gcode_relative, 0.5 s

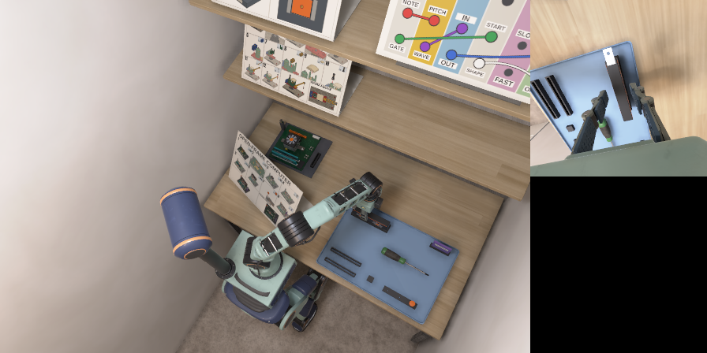R 418 -273 117, 0 0 -100, 100 -3 0, 50. Base. Camera -139 -499 1800, 26 37 -89, 52 -83 -19

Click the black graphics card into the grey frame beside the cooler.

G91 G1 X0.3 Y-2.4 Z-23.5 A0.0 B0.0 C0.5 S39.7
